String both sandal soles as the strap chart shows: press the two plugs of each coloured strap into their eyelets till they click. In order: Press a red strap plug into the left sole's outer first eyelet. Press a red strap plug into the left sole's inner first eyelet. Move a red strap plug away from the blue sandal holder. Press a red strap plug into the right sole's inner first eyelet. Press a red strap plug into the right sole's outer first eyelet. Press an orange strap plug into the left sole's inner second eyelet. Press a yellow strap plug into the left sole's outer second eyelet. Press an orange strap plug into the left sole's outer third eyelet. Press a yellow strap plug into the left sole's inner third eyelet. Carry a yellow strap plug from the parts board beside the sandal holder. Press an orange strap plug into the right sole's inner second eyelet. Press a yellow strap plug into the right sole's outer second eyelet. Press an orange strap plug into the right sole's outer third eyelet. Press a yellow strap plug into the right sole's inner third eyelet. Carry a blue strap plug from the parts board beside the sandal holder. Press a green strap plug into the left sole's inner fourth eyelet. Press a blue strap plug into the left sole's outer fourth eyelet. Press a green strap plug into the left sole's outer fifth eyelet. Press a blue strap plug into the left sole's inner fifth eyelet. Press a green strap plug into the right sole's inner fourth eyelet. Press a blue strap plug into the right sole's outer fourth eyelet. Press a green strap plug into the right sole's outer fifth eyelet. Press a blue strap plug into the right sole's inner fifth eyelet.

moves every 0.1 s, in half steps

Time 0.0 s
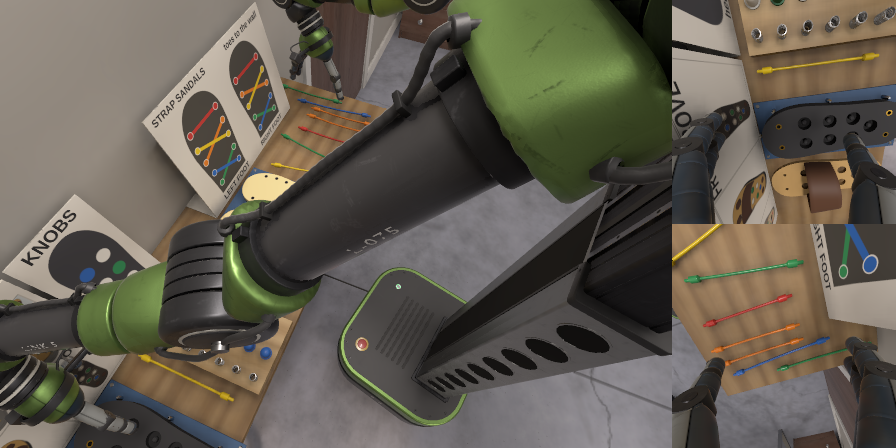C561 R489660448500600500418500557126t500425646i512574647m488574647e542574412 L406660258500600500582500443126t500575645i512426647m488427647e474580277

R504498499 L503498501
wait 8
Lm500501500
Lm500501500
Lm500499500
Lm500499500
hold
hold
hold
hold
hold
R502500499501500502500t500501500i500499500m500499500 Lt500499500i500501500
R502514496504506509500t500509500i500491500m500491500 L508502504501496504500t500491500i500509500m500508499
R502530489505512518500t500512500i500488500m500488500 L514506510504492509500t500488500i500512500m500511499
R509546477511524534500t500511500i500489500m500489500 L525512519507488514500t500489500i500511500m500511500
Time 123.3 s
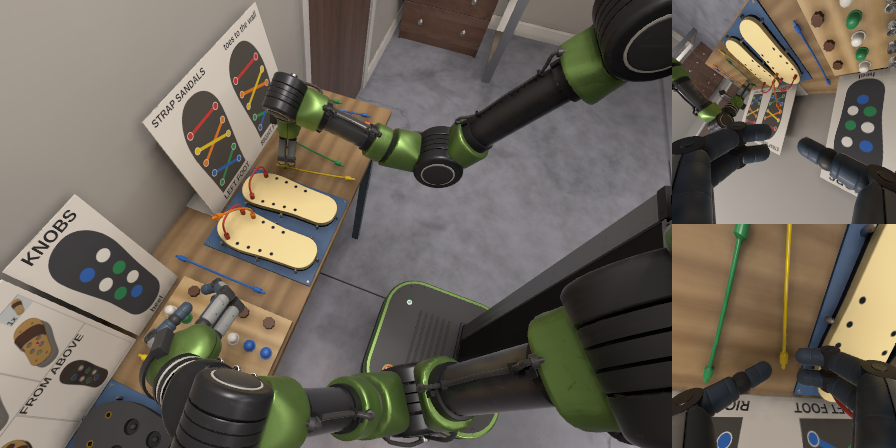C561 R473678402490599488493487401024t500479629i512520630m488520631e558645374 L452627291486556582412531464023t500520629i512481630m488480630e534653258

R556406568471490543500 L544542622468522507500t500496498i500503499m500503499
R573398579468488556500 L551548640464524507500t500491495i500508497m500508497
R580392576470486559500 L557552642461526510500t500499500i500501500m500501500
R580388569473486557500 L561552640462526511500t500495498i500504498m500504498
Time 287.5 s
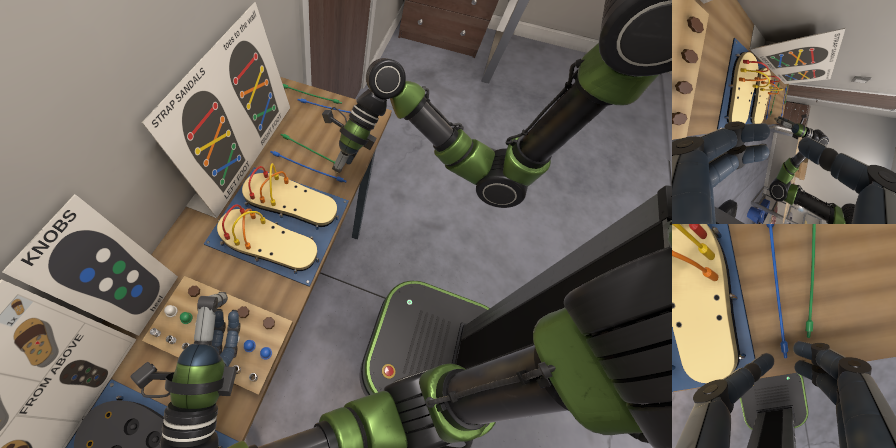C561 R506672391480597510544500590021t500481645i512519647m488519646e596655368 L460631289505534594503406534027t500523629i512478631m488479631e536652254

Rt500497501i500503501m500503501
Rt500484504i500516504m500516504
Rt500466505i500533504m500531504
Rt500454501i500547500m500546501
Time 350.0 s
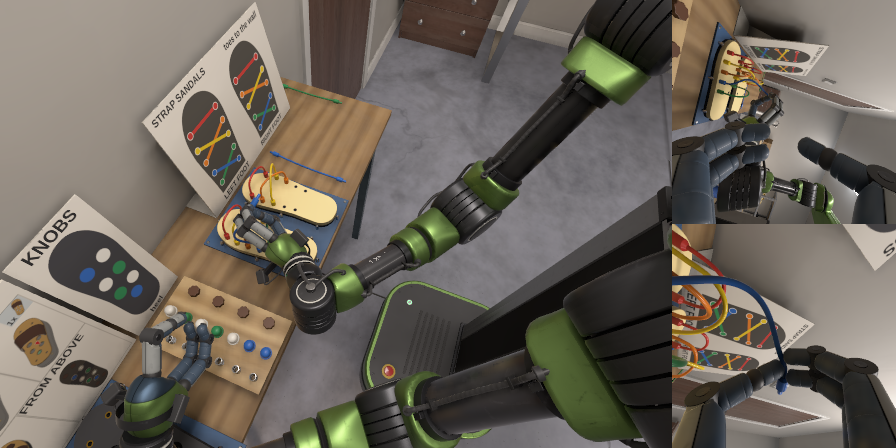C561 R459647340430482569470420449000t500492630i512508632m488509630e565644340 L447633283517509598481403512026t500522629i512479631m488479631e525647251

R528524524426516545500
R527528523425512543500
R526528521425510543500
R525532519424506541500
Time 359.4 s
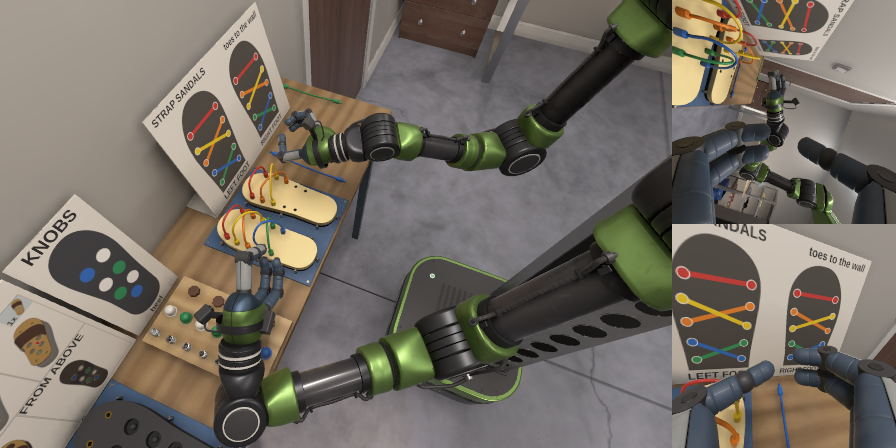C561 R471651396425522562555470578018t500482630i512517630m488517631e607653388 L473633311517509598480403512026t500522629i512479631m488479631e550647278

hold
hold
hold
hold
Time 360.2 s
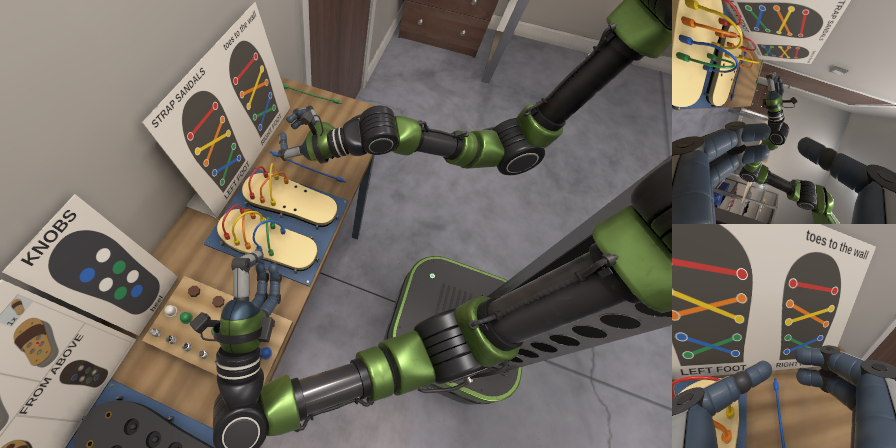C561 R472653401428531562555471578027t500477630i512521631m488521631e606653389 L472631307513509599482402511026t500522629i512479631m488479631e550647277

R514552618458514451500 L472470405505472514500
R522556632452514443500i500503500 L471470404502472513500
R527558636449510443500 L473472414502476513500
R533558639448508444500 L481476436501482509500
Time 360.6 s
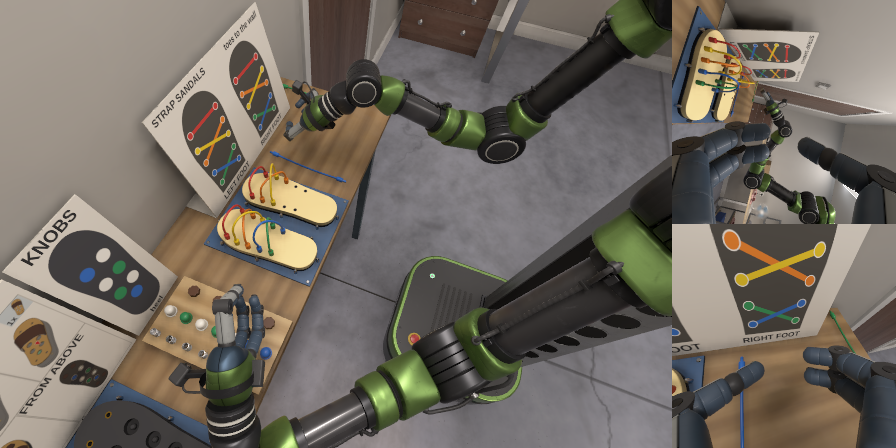C561 R476664423448567553552476582037t500472630i512526631m488527631e597650395 L466627291497508600488401507026t500522629i512479631m488479631e549645271

R536558640446506445500 L489482455502486506500
R542556641447504446500 L495488475
R546554640445504448500
R556544641444504449500
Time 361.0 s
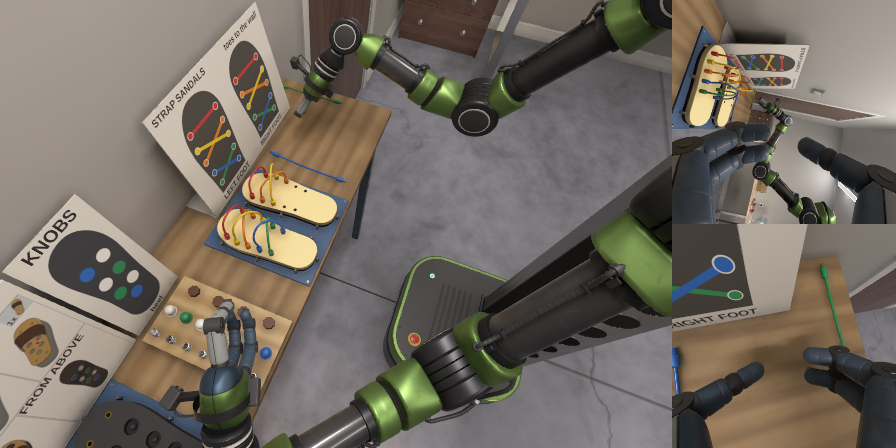C561 R482674443471590532549485586037t500472630i512526631m488527631e585643410 L464625286492507599489401506026t500522629i512479631m488479631e548644269

R563534636445504450500
R566522619450504459500
R563518597458502466500
R551518565470502477500
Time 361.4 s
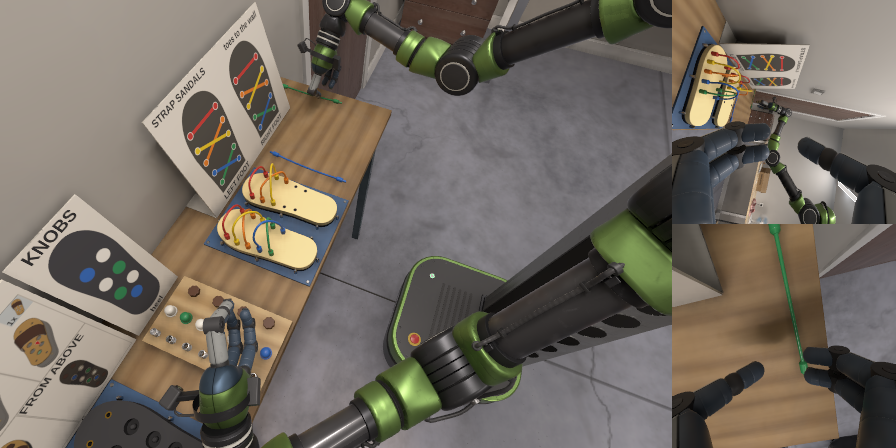C561 R493680463497600503548499587037t500472630i512526631m488527631e575630429 L464625286492507599489401506026t500522629i512479631m488479631e548644269

R536522539481502486500
R520518515
hold
hold
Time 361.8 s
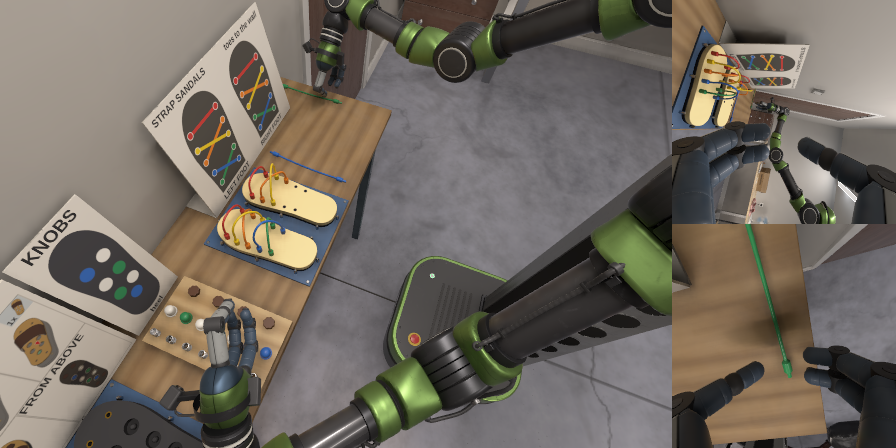C561 R498683468503600494549504587037t500472630i512526631m488527631e574625434 L464625286492507599489401506026t500522629i512479631m488479631e548644269

hold
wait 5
R504516495t500505500i500495500m500495500
R506534494
R506546494t500505500i500495500m500495500
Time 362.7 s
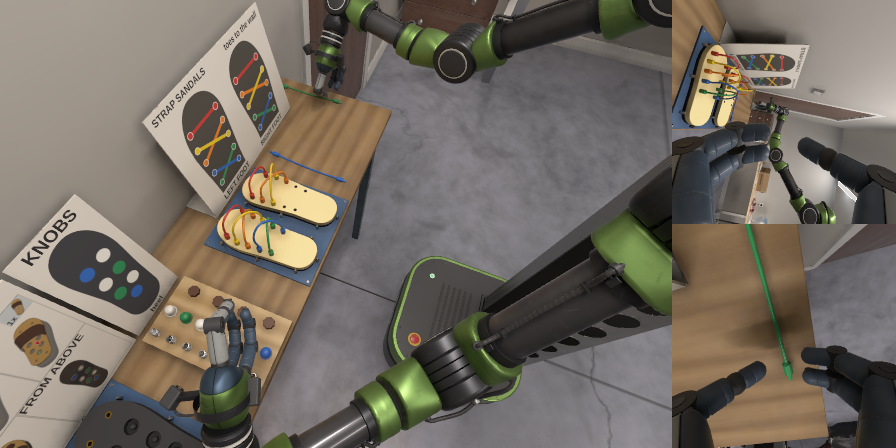C561 R498685467503600495549503587031t500475630i512523631m488524631e574626434 L464625286492507599489401506026t500522629i512479631m488479631e548644269

R505540497t500505500i500495500m500495500
R503530498t500505500i500495500m500495500
R502520499t500505500i500495500m500495500
Rt500505500i500495500m500495500
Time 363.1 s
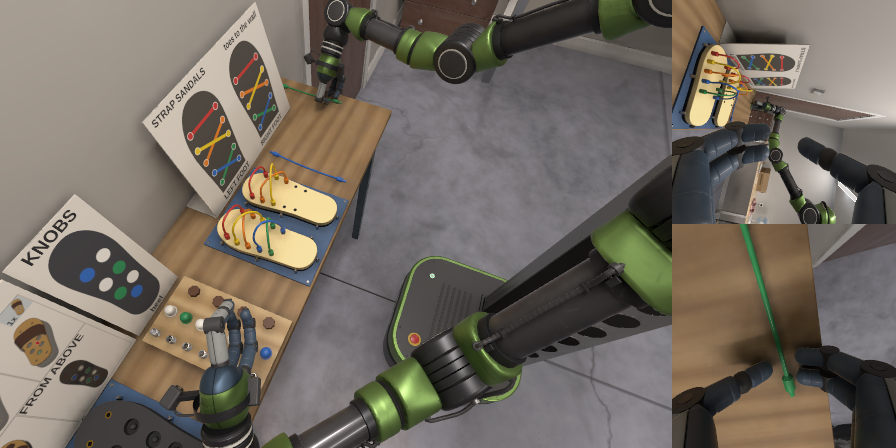C561 R498691467503600495549503587020t500481630i512518631m488518631e574626434 L464625286492507599489401506026t500522629i512479631m488479631e548644269

R503504501t500505500i500495500m500495500
Rt500505500i500495500m500495500
R504504502499500498500t500505500i500495500m500495499
Rt500504500i500495500m500495499
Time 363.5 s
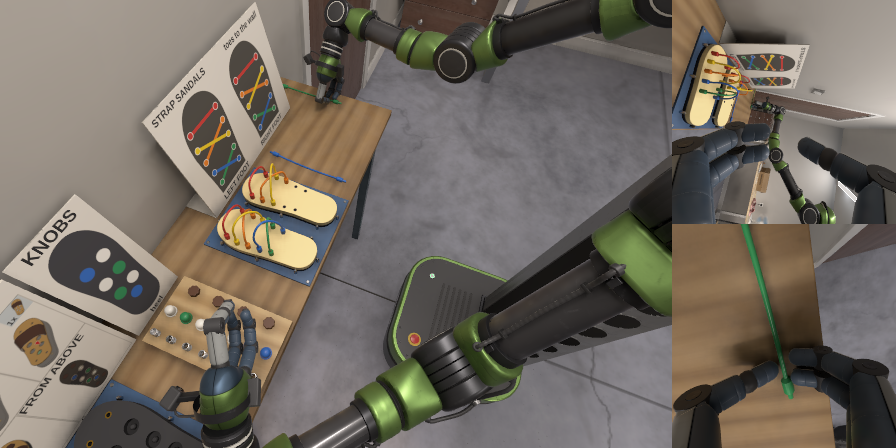C561 R498691467502600495549503587009t500487629i512512630m488513631e574625434 L464625286492507599489401506026t500522629i512479631m488479631e548644269

R504502499t500504501i500495501m500495500
R504498499t500504501i500496501m500495500
R504490499t500504501i500495500m500495500
R504478499t500505500i500495500m500499500
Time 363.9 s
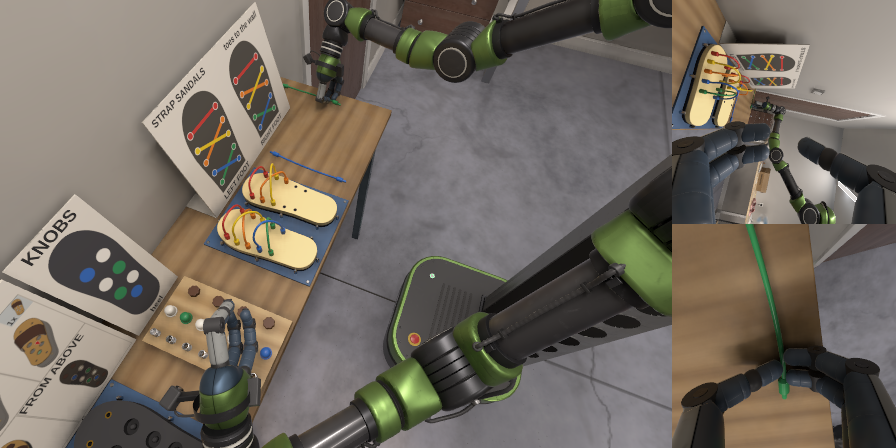C561 R498691467503600494549503587001t500490630i512508631m488508631e574625434 L464625286492507599489401506026t500522629i512479631m488479631e548644269

R503462501t500506499i500494499
R503448501t500501499i500494499
R503442501t500502498i500497498m500498499
R504456499t500505497i500496497m500496498
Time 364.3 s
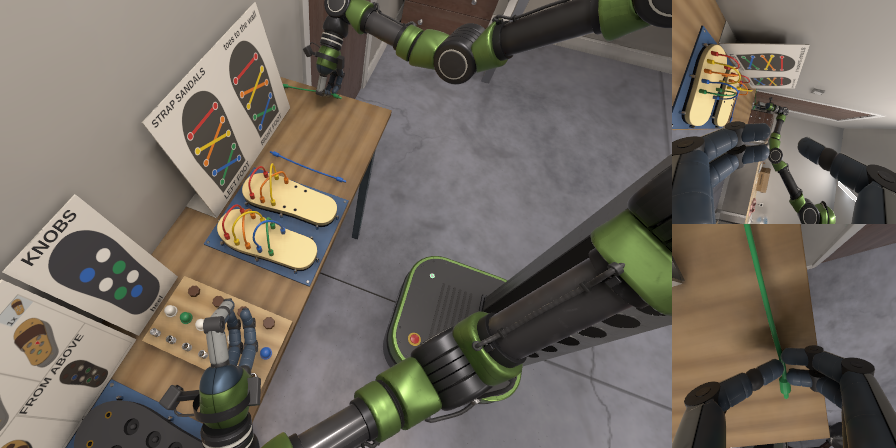C561 R498684467503600494549503587000t500490631i512506633m488509631e574626434 L464625286492507599489401506026t500522629i512479631m488479631e548644269

hold
Rt500505497
hold
hold
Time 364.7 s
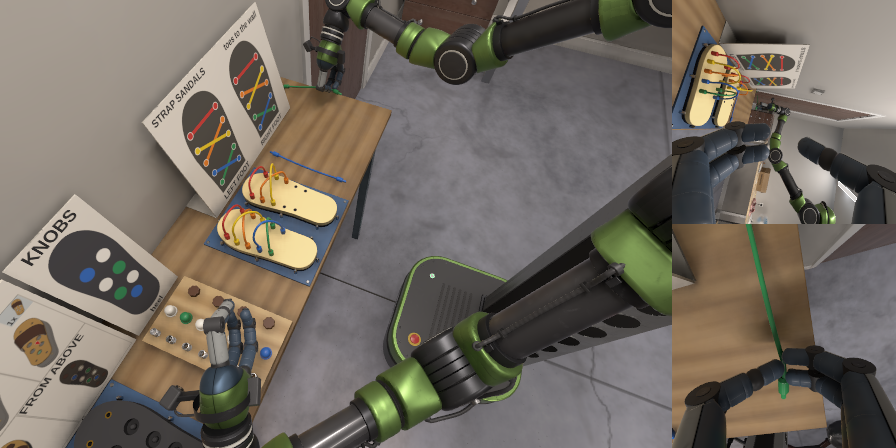C561 R498681467503600494549503587000t500492630i512507632m488508631e574626434 L464625286492507599489401506026t500522629i512479631m488479631e548644269

hold
R502498499
hold
hold
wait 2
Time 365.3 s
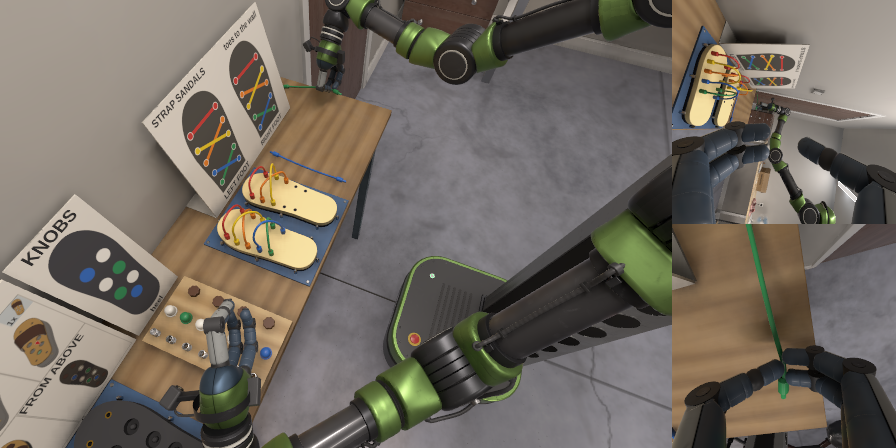C561 R498681467503600494549503587000t500492630i512507632m488508631e574626434 L464625286492507599489401506026t500522629i512479631m488479631e548644269

hold
hold
hold
hold
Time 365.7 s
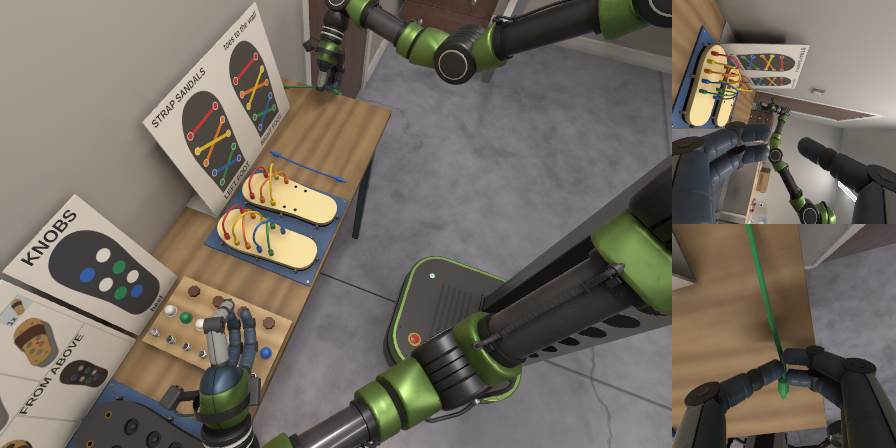C561 R498681467503600494549503587000t500492630i512507632m488508631e574626434 L464625286492507599489401506026t500522629i512479631m488479631e548644269

hold
hold
hold
hold
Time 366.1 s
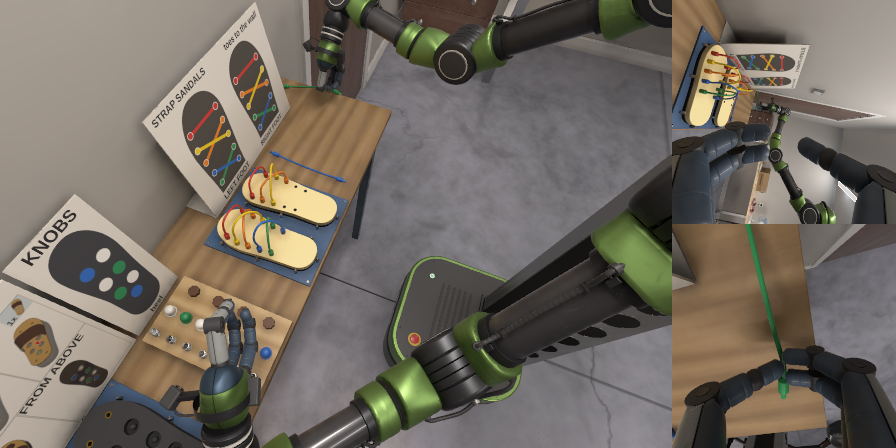C561 R498681467503600494549503587000t500492630i512507632m488508631e574626434 L464625286492507599489401506026t500522629i512479631m488479631e548644269

R498490487501498509500
R498484468503498519500
R502490438507498539500
R511500413511500555500
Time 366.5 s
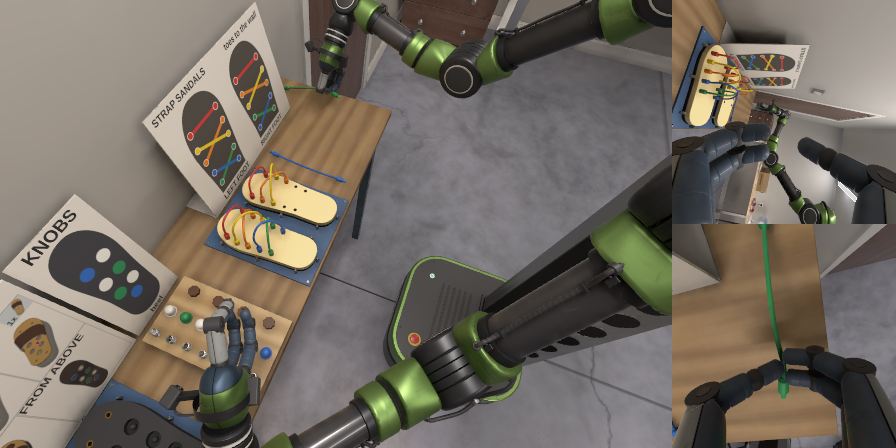C561 R497680461490599497548508588000t500492630i512507632m488508631e579632429 L464625286492507599489401506026t500522629i512479631m488479631e548644269

R525502394515500569500t500505497i500495497m500496498
R530490383518500577500
R524476371522498579500t500506497
R508466362523496576500t500506496i500494496
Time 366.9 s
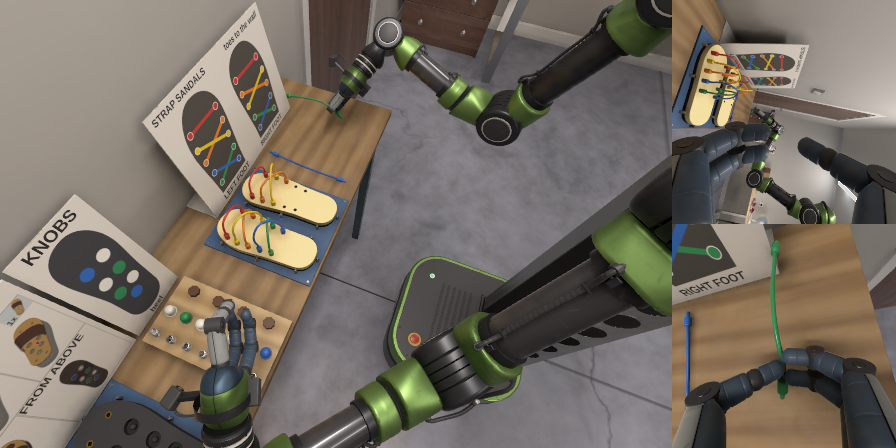C561 R500678441449586507542517589000t500492630i512507632m488508631e603650410 L465625286492507599490401506026t500522629i512479631m488479631e548644269

R489468355523492566500t500507496m500495497
R474472354521488556500
R461480353518484548500
R457486353517482544500
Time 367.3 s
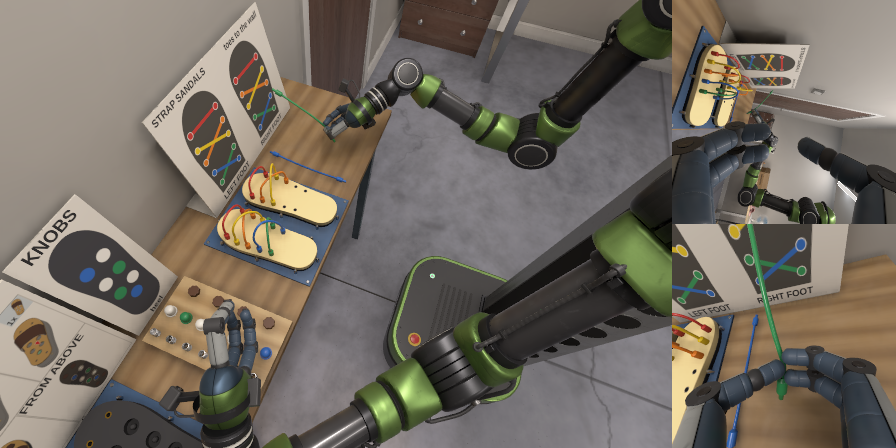C561 R494673416424564512530518594000t500492630i512507632m488507631e620655396 L464625286492507599489401506026t500522629i512479631m488479631e548644269

R454488353520482540500
R452490354520484537500
R449490353522484536500
R444488357525484536500
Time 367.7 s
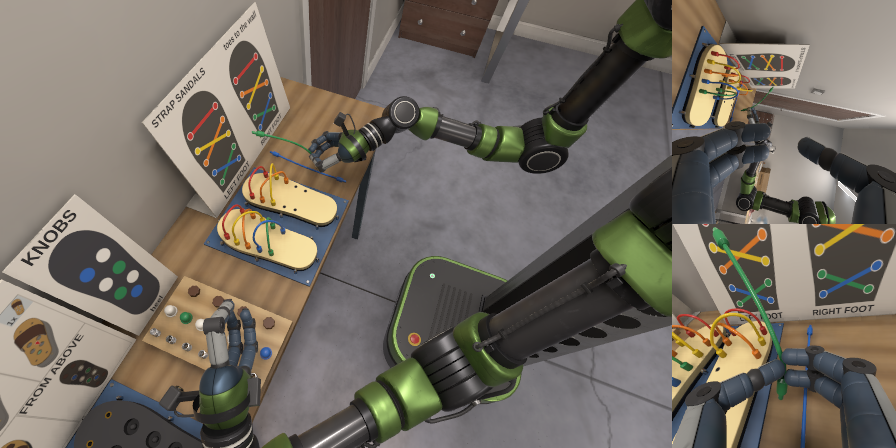C561 R485670392411545511518511598000t500492630i512507632m488507631e624656393 L464625286492507599489401506026t500522629i512479631m488479631e548644269

R437488359527484537500
R431488368529486536500
R431494387528490531500
R436500413525494526500
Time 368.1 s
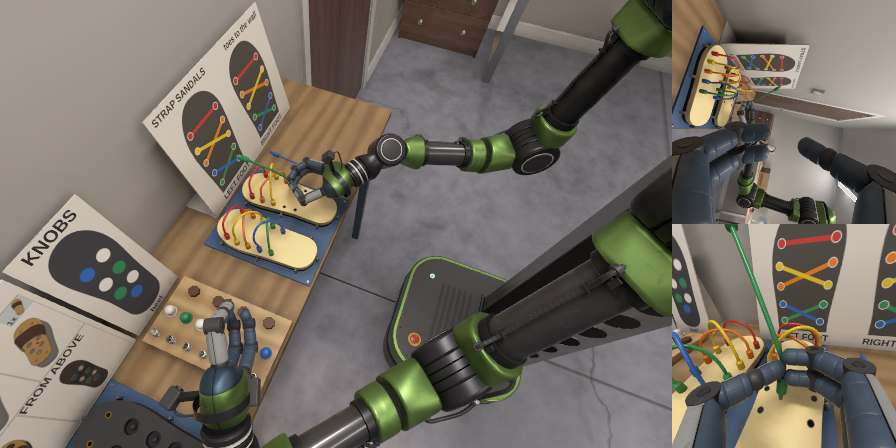C561 R474668370404524511510497599000t500492630i512507631m488507631e617655391 L464625286492507599489401506026t500522629i512479631m488479631e548644269

R456512445520496518500i500494497
R474520472
R490518492505500504500
Rt500505497i500495497m500497498
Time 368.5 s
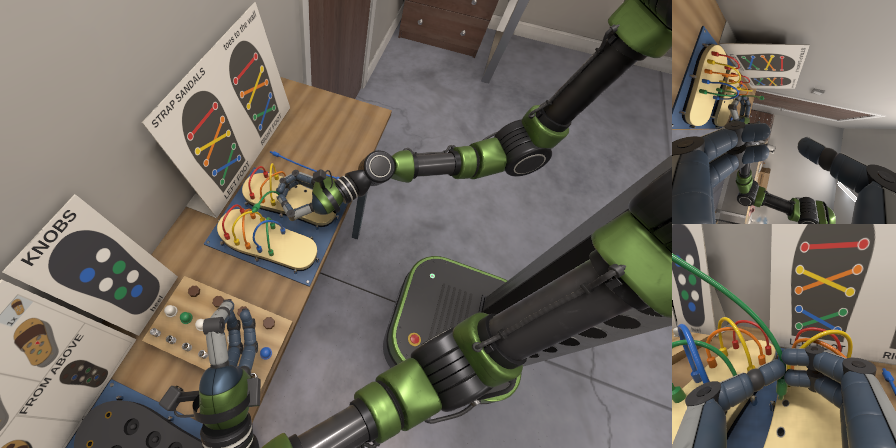C561 R469671365402518511510490599000t500492630i512507631m488507631e610654389 L464625286492507599489401506026t500522629i512479631m488479631e548644269

Rt500504498i500496498m500498499
hold
hold
Rt500504498
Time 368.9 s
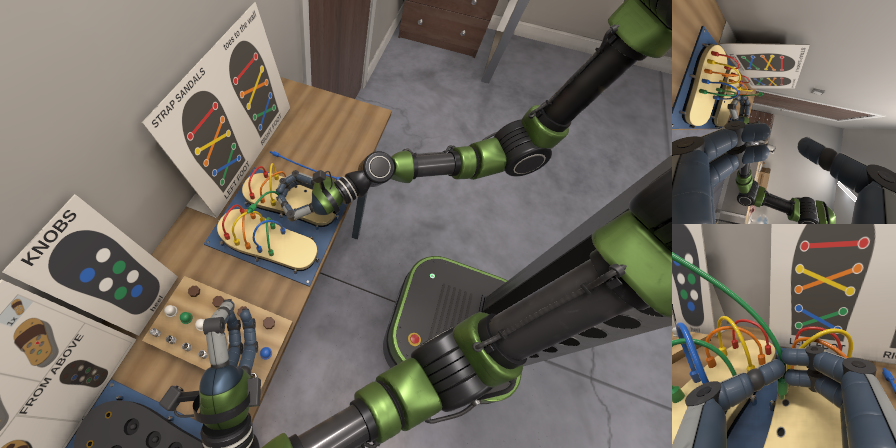C561 R469672365402518511510490599000t500492630i512507632m488508631e610654389 L464625286492507599489401506026t500522629i512479631m488479631e548644269

hold
hold
hold
hold
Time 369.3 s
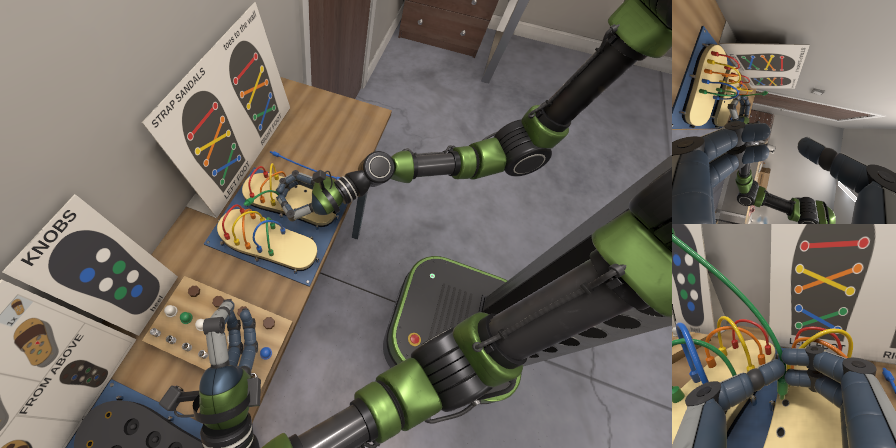C561 R468672365402518511510490599000t500492630i512507632m488508631e610654389 L464625286492507599489401506026t500522629i512479631m488479631e548644269

hold
R503498501
hold
hold
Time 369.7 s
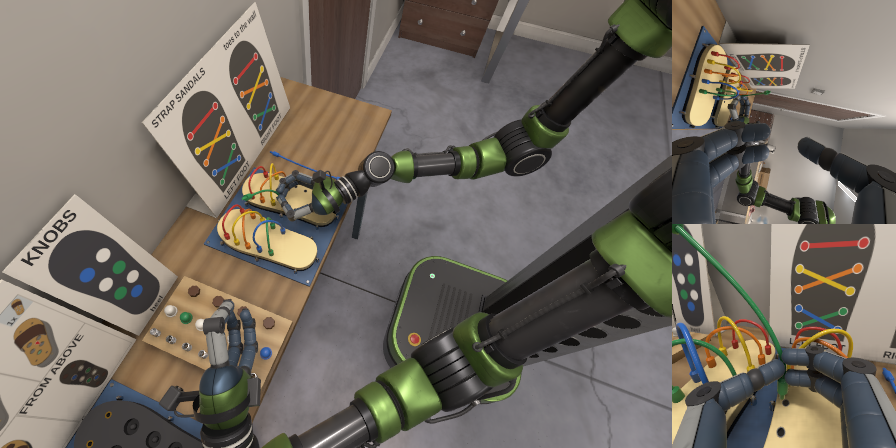C561 R469672365402518511510491599000t500492630i512507632m488508631e610654389 L464625286492507599489401506026t500522629i512479631m488479631e548644269

hold
hold
hold
hold
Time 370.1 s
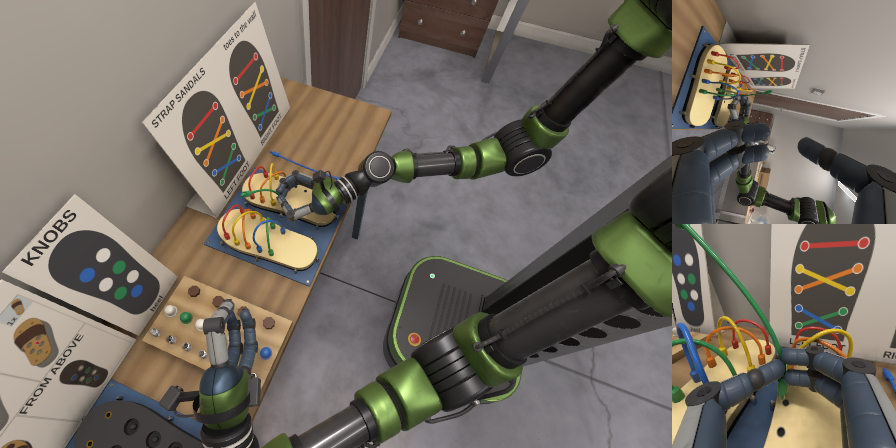C561 R469672365402518511510490599000t500492630i512507632m488508631e610654389 L464625286492507599489401506026t500522629i512479631m488479631e548644269

hold
hold
hold
hold
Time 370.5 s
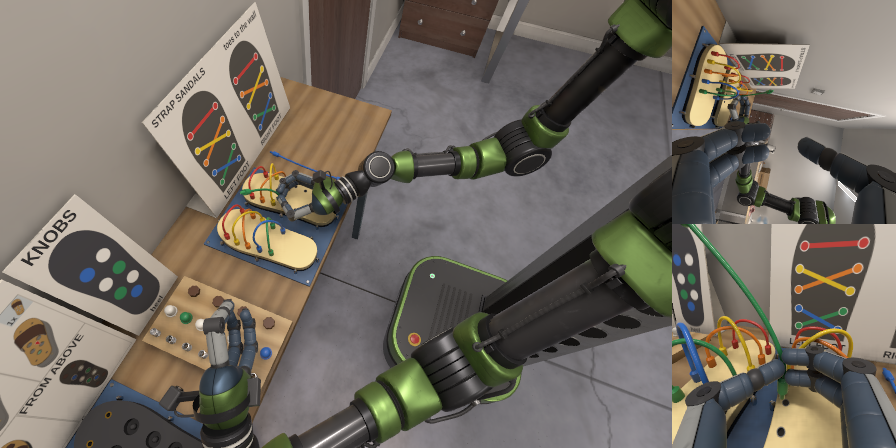C561 R469672365402518511510491599000t500492630i512507632m488508631e610654389 L464625286492507599489401506026t500522629i512479631m488479631e548644269

hold
hold
hold
hold
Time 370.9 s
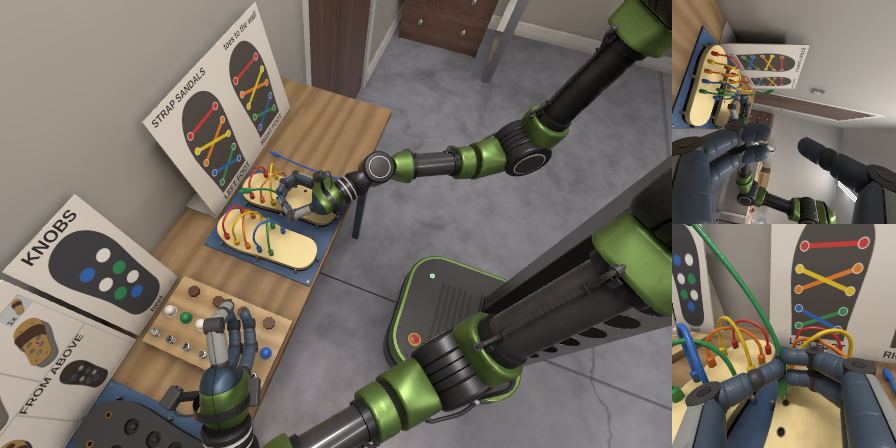C561 R469672365402518511510491599000t500492630i512507632m488508631e610654389 L464625286492507599489401506026t500522629i512479631m488479631e548644269

hold
hold
hold
hold
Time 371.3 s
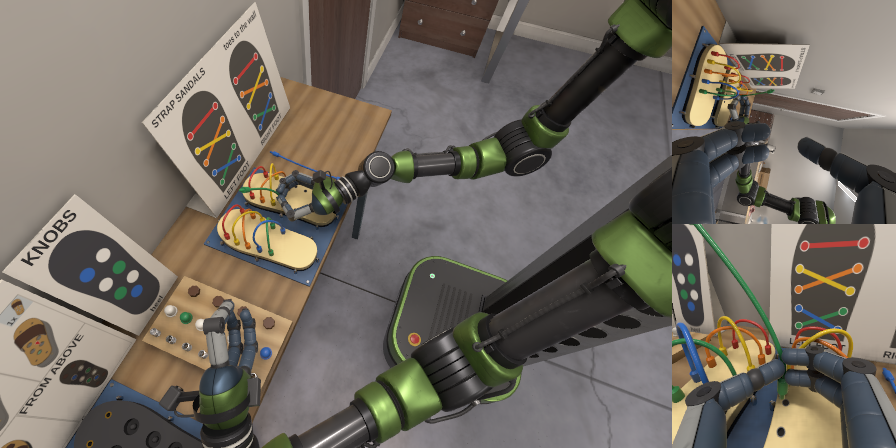C561 R469672365402518511510491599000t500492630i512507632m488508631e610654389 L464625286492507599489401506026t500522629i512479631m488479631e548644269

R503502505
R503506508
R503510508
R502510506
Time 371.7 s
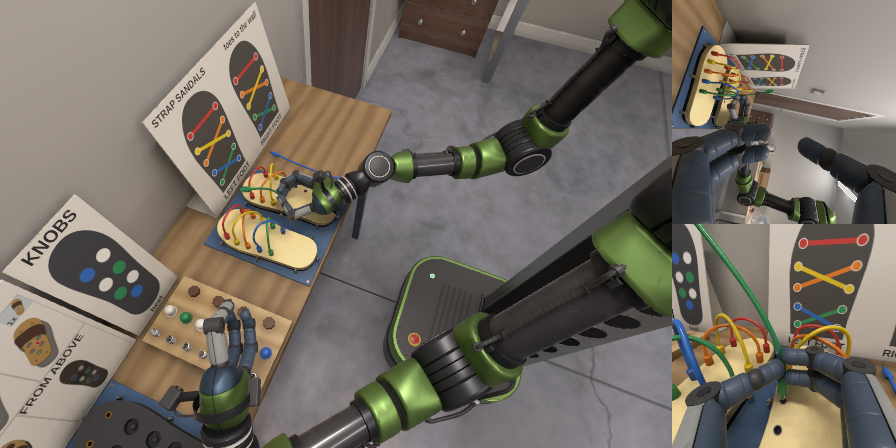C561 R469673366402518511510491599000t500492630i512507632m488508631e610654389 L464625286492507599489401506026t500522629i512479631m488479631e548644269

R501508502
R501506502
R504506499
hold
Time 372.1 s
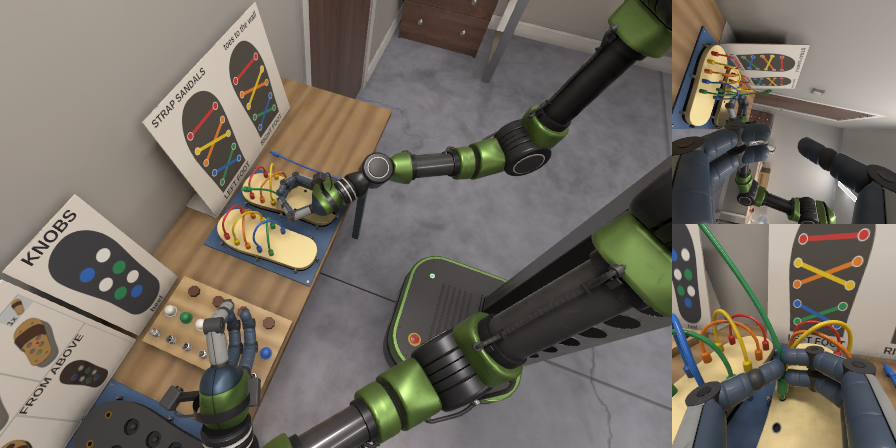C561 R469674366402518511510491599000t500492630i512507632m488508631e610654389 L464625286492507599489401506026t500522629i512479631m488479631e548644269

hold
R504500499
hold
hold
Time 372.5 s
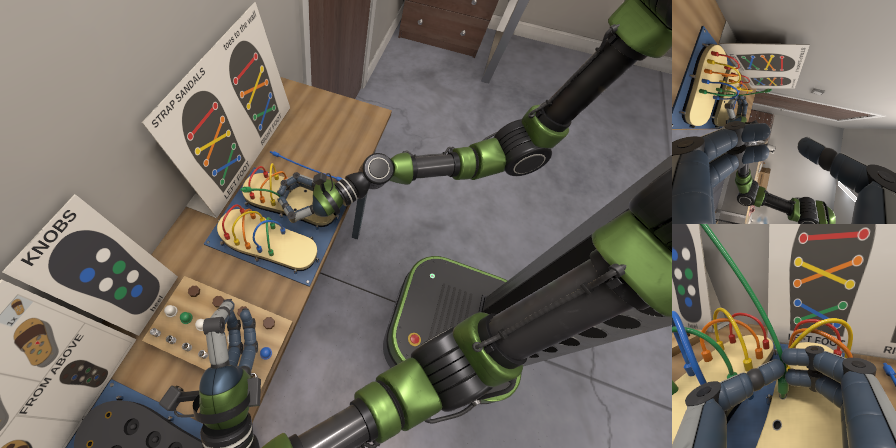C561 R469674366402518511510490599000t500492630i512507632m488508631e610654389 L464625286492507599489401506026t500522629i512479631m488479631e548644269

R503500501
hold
R504502499t500505497m500496498
R507504500i500495497
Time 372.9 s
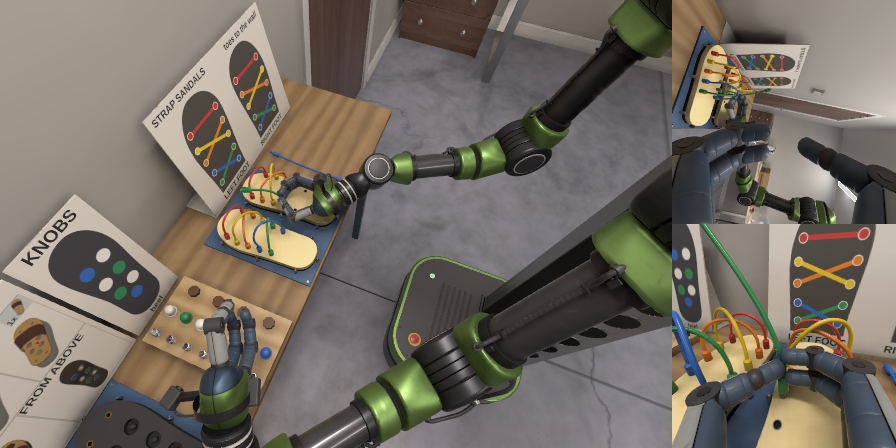C561 R469675366402518511510490599000t500492630i512507632m488508631e610654389 L464625286492507599489401506026t500522629i512479631m488479631e548644269

Rt500506496
R507506500t500507496i500494497m500495497
R507510500m500494497
R507514500t500507495i500493496
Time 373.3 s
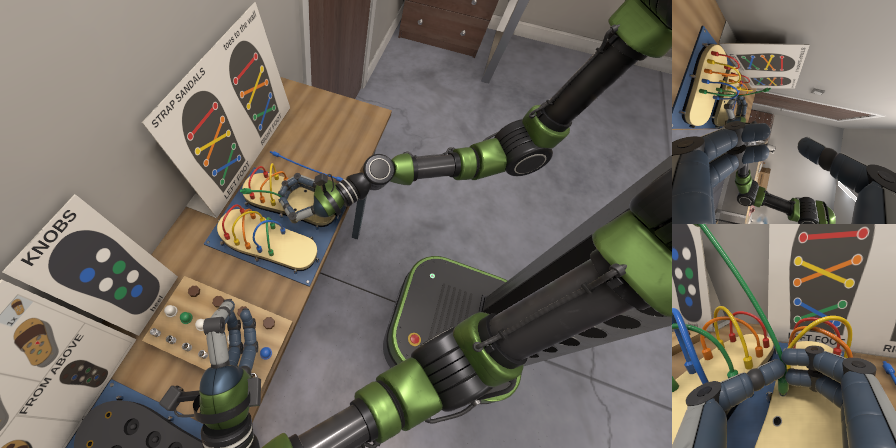C561 R469675366402517511510491599000t500492630i512507631m488508632e611654389 L464625286492507599489401506026t500522629i512479631m488479631e548644269

R506516498
R504518499t500507495
R504520499
R504522499
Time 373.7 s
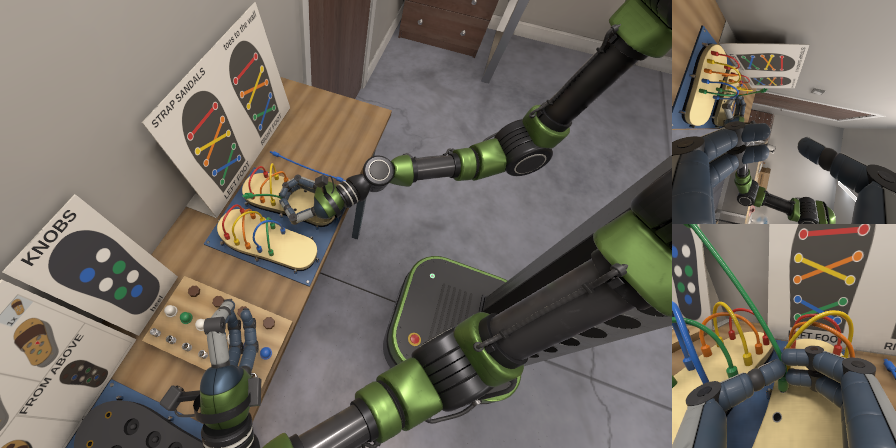C561 R469676366402517512510490599000t500493630i512506631m488508631e611654389 L465625286492507599490401506026t500522629i512479631m488479631e548644269

R504520499i500494497
R504522499
hold
hold
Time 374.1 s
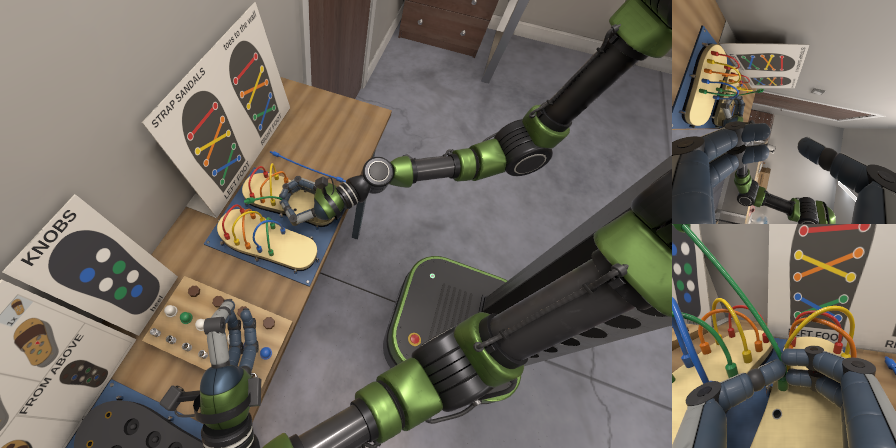C561 R470678366402517512510490599000t500493630i512506631m488509631e610654389 L465625286492507599490401506026t500522629i512479631m488479631e548644269

R504514499
hold
hold
hold
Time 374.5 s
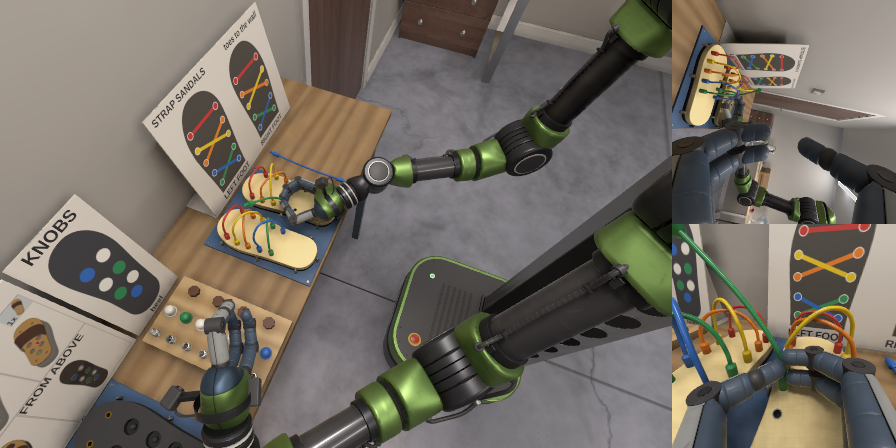C561 R470678366402517512510490599000t500493630i512506631m488509631e610654389 L465625286492507599490401506026t500522629i512479631m488479631e548644269

hold
hold
hold
hold
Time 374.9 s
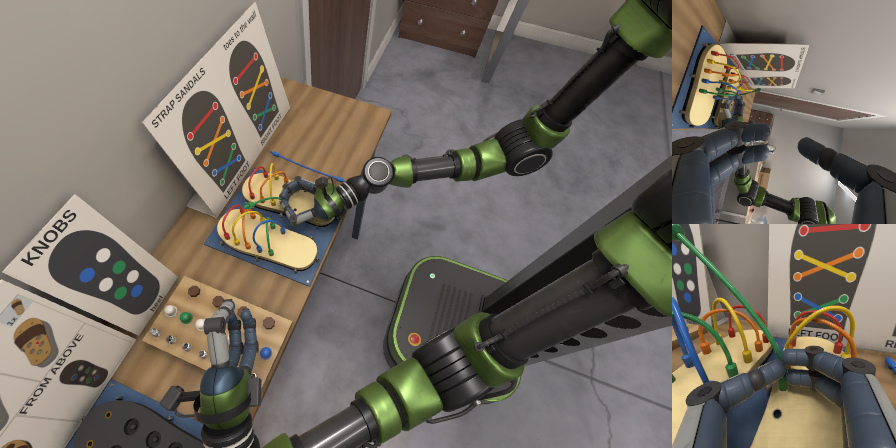C561 R470678366402517512510490599000t500493630i512506631m488509631e610654389 L465625286492507599490401506026t500522629i512479631m488479631e548644269

hold
hold
hold
hold
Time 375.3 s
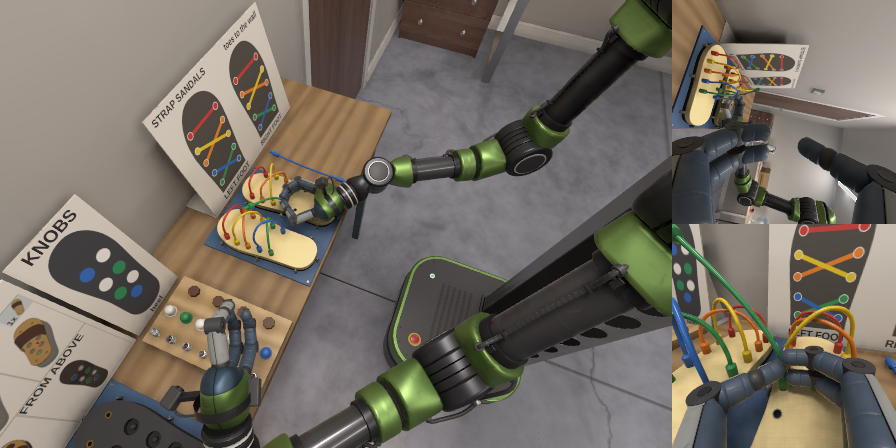C561 R470678366402517512510490599000t500493630i512506631m488509631e610654389 L465625286492507599490401506026t500522629i512479631m488479631e548644269

hold
hold
hold
hold
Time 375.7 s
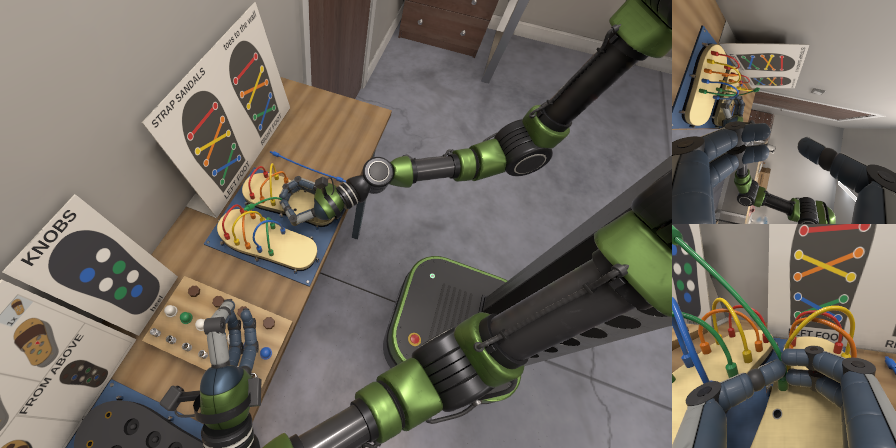C561 R470678366402517512510490599000t500493630i512506631m488509631e610654389 L465625286492507599490401506026t500522629i512479631m488479631e548644269

hold
hold
hold
R504504499t500505496i500495497m500495497 Lt500506500i500495500m500495500
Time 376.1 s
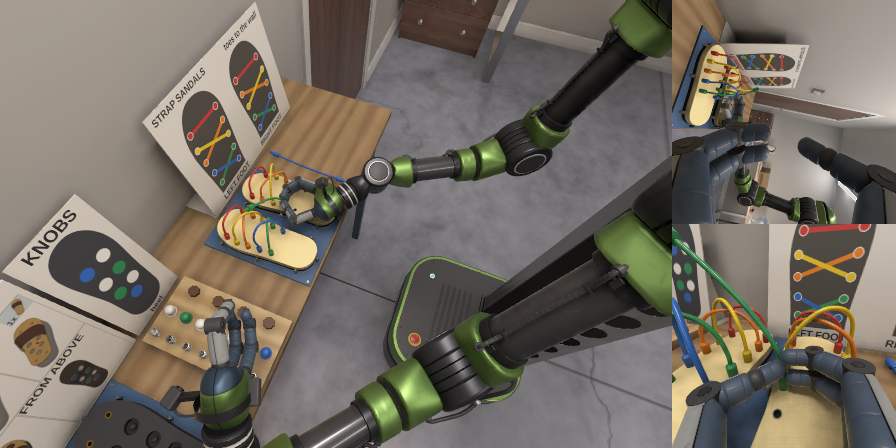C561 R470678366402517512510490599000t500493630i512506631m488509631e610654389 L465625286492507599490401506026t500522629i512479631m488479631e548644269

R506494501t500498498i500503499m500501498
R506492501t500489500i500511500m500509500
R507494500t500486500i500515500m500512499
R510494501t500486501i500515500m500511500
